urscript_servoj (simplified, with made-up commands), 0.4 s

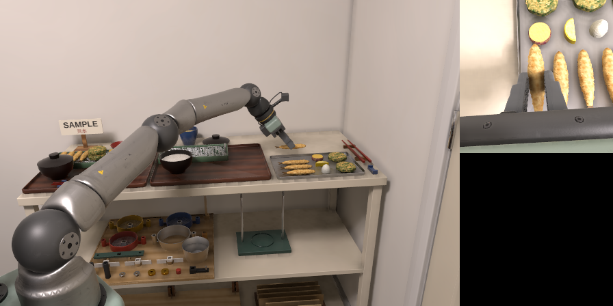R joints -23 73 -63 31 33 63 44, 855 20 885, 45 -42 -79, -68 -74 0, 19. Torso joints 382. Base. Camera -138 -672 1333, 66 65 -37, 69 -72 -4
servoj([-0.3942, 1.2710, -1.1057, 0.5377, 0.5836, 1.0928, 0.7652])
rq_move(210)
set_torso([0.382])
set_base([0.000, 0.000, 0.0000])

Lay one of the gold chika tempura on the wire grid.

servoj([-0.6154, 1.0856, -1.0649, 0.9721, 0.6594, 0.8468, 0.3831])
rq_move(213)
set_base([0.000, 0.000, 0.0003])
